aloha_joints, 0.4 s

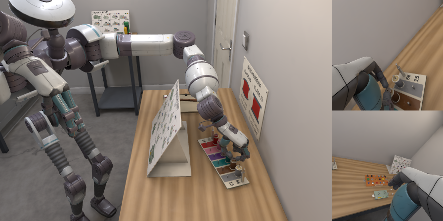R joints 113 60 -44 119 -105 106 -131, 636 -292 1270, 0 0 -100, 100 0 0, 119, tips 21 -14 152, 30 130 154, 6 130 155. L joints 119 45 -107 89 49 -56 76, 895 265 859, 5 1 -100, -97 -22 -6, 3, tips 24 -40 133, 27 -73 136, 9 -55 83. Torso joints 417. Base. Camera 1231 -547 1643, -56 64 -53, 77 64 -4
[2.071, 0.786, -1.871, 1.558, 0.858, -0.972, 1.319, 0.03, 0.024, -0.040, 0.133, 0.027, -0.073, 0.136, 0.009, -0.055, 0.083, 1.971, 1.040, -0.765, 2.073, -1.826, 1.842, -2.290, 1.00, 0.021, -0.014, 0.152, 0.030, 0.130, 0.154, 0.006, 0.130, 0.155, 0.417, 0.000, 0.000, 0.000]

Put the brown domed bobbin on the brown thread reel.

[2.068, 0.786, -1.870, 1.557, 0.854, -0.971, 1.321, 0.00, 0.025, -0.042, 0.132, 0.028, -0.071, 0.135, 0.009, -0.055, 0.083, 1.971, 1.040, -0.765, 2.073, -1.826, 1.843, -2.290, 1.00, 0.021, -0.014, 0.152, 0.030, 0.130, 0.154, 0.006, 0.130, 0.155, 0.417, 0.000, 0.000, 0.000]
